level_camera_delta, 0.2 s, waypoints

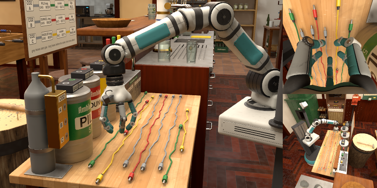R -79 418 1069, 7 99 -11, -38 13 92, 49, tips 0 -33 146, 31 -10 147, 19 26 146, -19 26 146, -31 -10 147. Base. Camera 547, 0 27 96, 100 0 0

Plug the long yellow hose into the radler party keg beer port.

R460540410501551501500t500500500i500500500m500500500r500500500l500500500 B500500500
